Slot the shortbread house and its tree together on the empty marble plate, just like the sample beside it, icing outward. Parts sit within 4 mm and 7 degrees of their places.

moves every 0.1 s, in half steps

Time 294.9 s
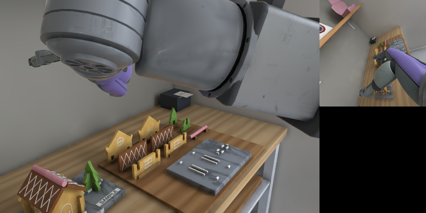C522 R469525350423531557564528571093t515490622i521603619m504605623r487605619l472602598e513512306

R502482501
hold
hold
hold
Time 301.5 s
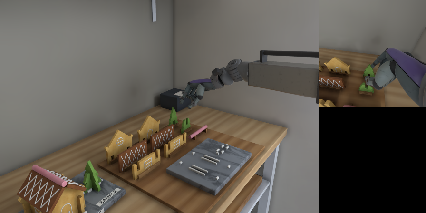C522 R527600498449581472437487577015t515524622i515571623m506537587r491531578l481532571e583561467

R500530518488472480500
R500524510490476484500
R501516506492482488500
R500510503495488493500
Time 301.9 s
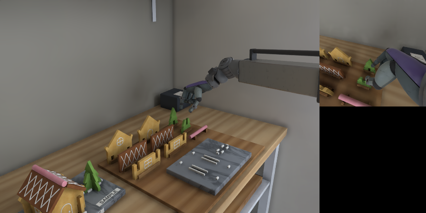C522 R527605500463584460425499567015t515524622i515571623m506537587r491531578l481532571e579562480

R500504500498494496500
hold
hold
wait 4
R503496497
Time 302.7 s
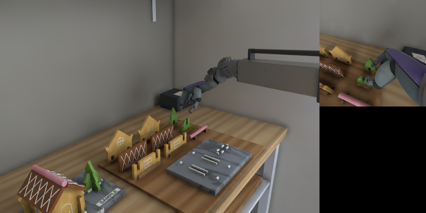C522 R527606500465584459424500565015t515524622i515571623m506537587r491531578l481532571e578562482

hold
hold
R501496498
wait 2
R506510492t500503500i500498500
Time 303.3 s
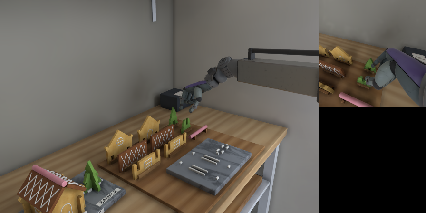C522 R527605500465584459424500565015t515524622i515571623m506537587r491531578l481532571e578562481

R511524483t500505500i500497500
R514536480i500497500
R512540482t500504500i500496500
R509532486t500504500i500496500
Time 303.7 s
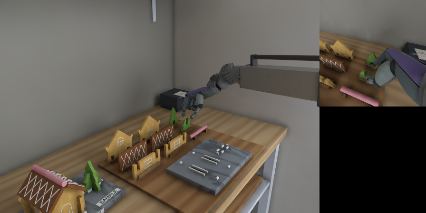C522 R529612496464584459424500565009t515529622i515568623m506537587r491531578l481532571e580568478

R505524494i500496499
R501512498t499503500i500496499
R500506500t499504500i500498500
R501502498i500502500
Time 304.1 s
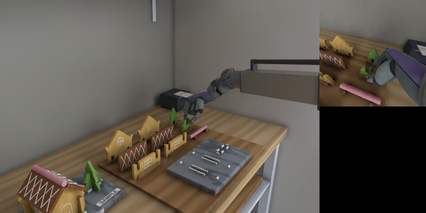C522 R530616496465584459424500565002t515532622i516563622m506537587r491531578l481532571e580571478

Rt500504500i500502500
R501500498t500504500i500499500
R501502498
Rt500504500i499500500
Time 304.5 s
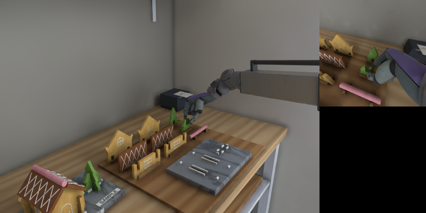C522 R530617496465584459424500565000t515537622i516563622m506537587r491531578l481532571e580572478

Ri500499500
Rt500503500i501496499
Rt500504500
hold
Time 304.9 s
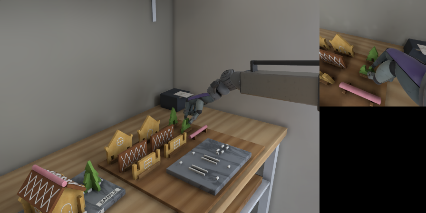C522 R530617496465584459424500565000t515539622i516561622m506537587r491531578l481532571e580572478

Rt500502499i499503501m500499499r500500499
Rt501506497i500498500m500498496r500499497l501500498
R501496498t501509495i501493499r500499496l502499496
Rt501509496m500498496r500499496
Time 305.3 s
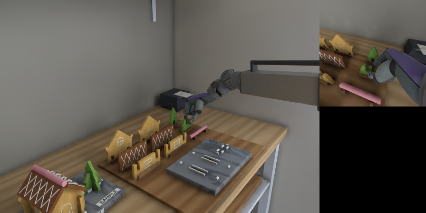C522 R530617496465584459424500565000t516541621i516562622m506536585r491531576l482532569e580572478

R501484498t500511497i501491498m500498496r500499496l502500496
R504466495t501511497m500498496r500499496l502500496
R513452477t501512496m500498496r500499496l502500496
R530448450m501498496r500499496l501499496
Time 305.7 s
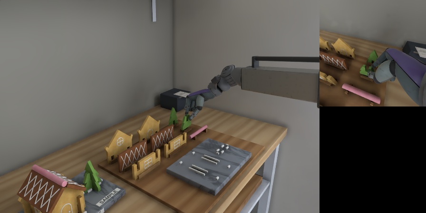C522 R531611494465584459424500565000t515541622i516560622m506535583r491530572l483531563e581567476

R542456426m501498496r500499496l501499496
R551464412
R552474408m500499496r500499496l500500497
R554482405
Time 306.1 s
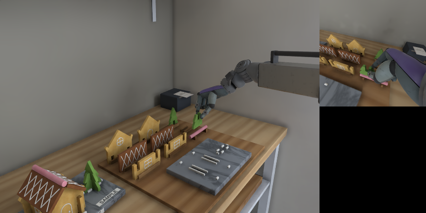C522 R540604478464584459425500566000t515541622i516560622m507535581r492529569l483530559e590560459

R554488405m500499496r500500496
R554494405m500499496r500500496l500501499
R551500412
R546508421497498500500m500499496r500500497
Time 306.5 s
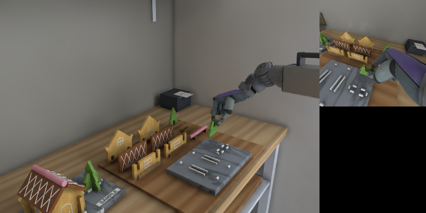C522 R551603458464584459425500566000t515541622i516560622m506534577r492528565l483531557e601559440

R535516441m500499496l501500500
R522520461
R510516482m500499496
R504508495
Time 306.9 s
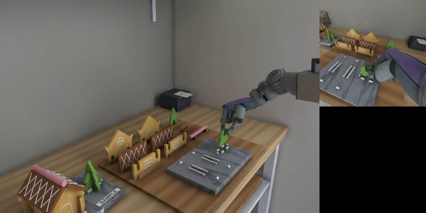C522 R556606449464584458424500565000t515541622i516560622m506534573r492528564l483531556e606562431

Rm501499497
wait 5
R500500500
hold
hold
hold
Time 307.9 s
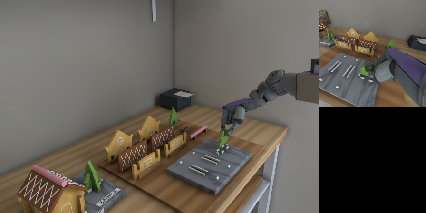C522 R556607450465584458424500565000t515541622i516560622m507533571r492528564l483531556e605562432

R500508500497502500500
R502516501493502499500
R502520501493502499500
R502520501496502499500
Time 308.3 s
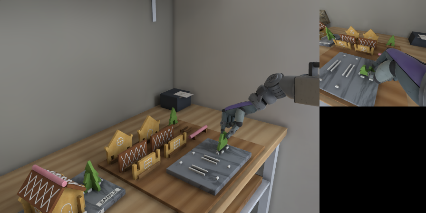C522 R556610450464582455425503566000t515541622i516560622m507533571r492528564l483531556e605565433

R501516498
R501512498
R501508498
hold
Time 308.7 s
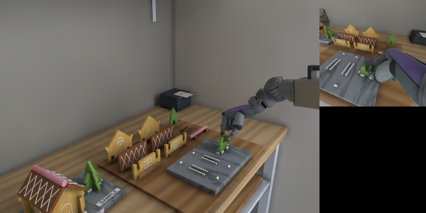C522 R556612450464582455425503566000t515541622i516560622m507533571r492528564l483531556e605567433

hold
Rt502509497i501494499
R500502500t500503499i500498500r500500499
Rt500499500i500501500r499500500
R500498500r499500500
R501496498t500499500i500501500r500500499
R501490498t500499500i500501500r500500499
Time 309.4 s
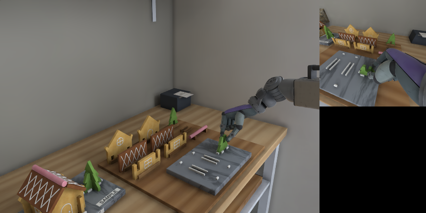C522 R556612450464582455425504566000t515539622i516562622m507533571r492528565l483531556e605567433

R500474500t500497499i500503500
R499458502503500497500t500491500i499506501m500500504r500500503l500499503
R490454510512500489500t500489500i499507501m499500508l500500508
R478460521521498481500i499504500m499500509r500502507l500500507
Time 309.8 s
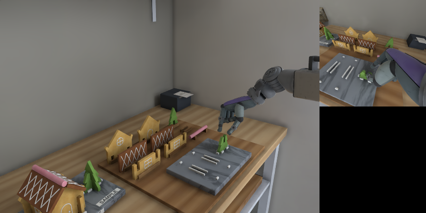C522 R555605451469586459425504566005t515530622i515568623m507532576r492528568l483530560e604560432

R467468535525498476500i500501500m499503509r500501506l499502510
R459472544526498475500i500499500m500502506r500501505
R455476551527498473500m500503505l500501505
R453480555529498474500r500501503l500501503
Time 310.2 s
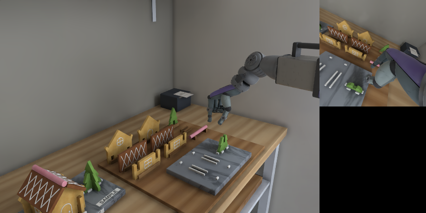C522 R547600461487596476425506566009t515528622i515568623m507535584r492530575l482532568e591550435

R449482556529500474500m500501503
R448486558529500474500r499501502l500501502
R446486559530500476500r499501502
R446490559532500477500
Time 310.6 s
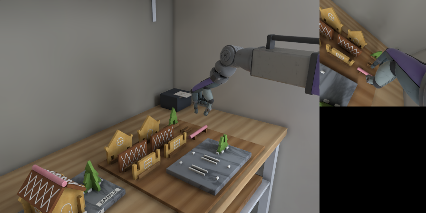C522 R537597475504600496426506567009t515528622i515568623m507536586r491531578l481532570e573545439

R448492561531500478500l501500501
R445494564531500478500
R445496564532500477500
R448500561533498478500
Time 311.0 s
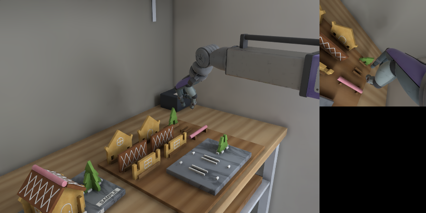C522 R526596489521596517427503568009t515528622i515568623m507536586r491531579l482532570e556545443

R449504559532498480500
R452508556532496480500
R458514548529496480500
R467518537525496482500
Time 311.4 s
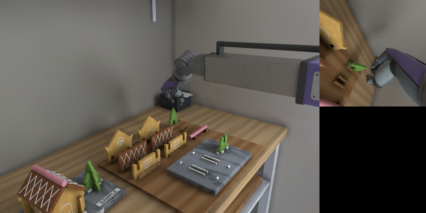C522 R516598500533587537425500566009t515528622i515568623m507536586r491531579l482532570e540550446

R481518523517498488500
R491516511512498492500
R499510502
hold
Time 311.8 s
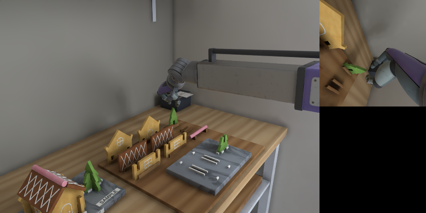C522 R514601503537582544424500565009t515528622i515568623m507536586r491531579l482532570e535555446

R503498500
hold
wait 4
R504498498
hold
